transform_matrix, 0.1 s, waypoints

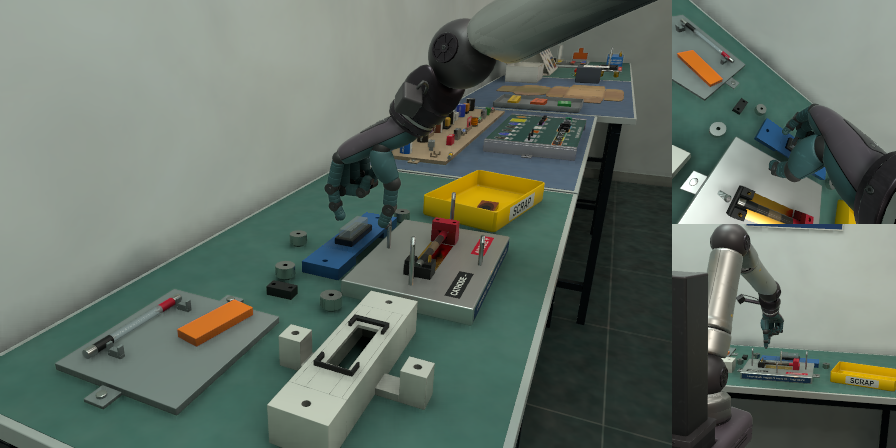R 655 40 90, 0 0 -100, 98 19 0, 30, tips 15 16 124, 15 78 125, 6 44 74, -10 41 66, -21 39 59. Camera 269 613 346, 56 -75 -36, -80 -60 0
matrix: -0.192 0.981 0.002 0.655 0.981 0.192 -0.003 0.040 -0.004 0.002 -1.000 0.090; gripper: 0.030; thumb: 0.015 0.016 0.124; index: 0.015 0.078 0.125; middle: 0.006 0.044 0.074; ring: -0.010 0.041 0.066; little: -0.021 0.039 0.059

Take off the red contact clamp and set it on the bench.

matrix: -0.192 0.981 -0.002 0.637 0.981 0.192 -0.006 0.000 -0.006 -0.003 -1.000 0.099; gripper: 0.031; thumb: 0.015 0.015 0.124; index: 0.016 0.078 0.126; little: -0.022 0.039 0.059
